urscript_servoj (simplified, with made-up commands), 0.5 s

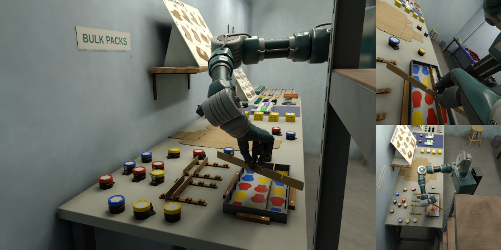R joints 90 6 -114 96 -60 100 44, 333 10 80, -11 -11 -99, -73 -66 16, 0, tips 15 40 124, 24 53 125, 6 54 125, -10 43 56, -22 42 51. Torso joints 692. Base. Camera 427 739 367, 11 -97 -23, -99 -11 -3
servoj([1.5725, 0.1006, -1.9817, 1.6723, -1.0446, 1.7396, 0.7746])
rq_move(255)
set_thumb([0.015, 0.040, 0.124])
set_index([0.024, 0.053, 0.125])
set_middle([0.006, 0.054, 0.125])
set_ring([-0.010, 0.043, 0.056])
set_little([-0.022, 0.042, 0.051])
set_torso([0.692])
set_base([0.000, 0.000, 0.0000])

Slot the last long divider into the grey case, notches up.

servoj([1.5155, 0.4044, -1.9194, 1.7257, -0.8825, 1.4277, 1.2301])
set_thumb([0.017, 0.053, 0.119])
set_index([0.022, 0.047, 0.123])
set_middle([0.005, 0.048, 0.123])
set_little([-0.021, 0.041, 0.052])
set_torso([0.693])
set_base([0.000, 0.000, 0.0001])
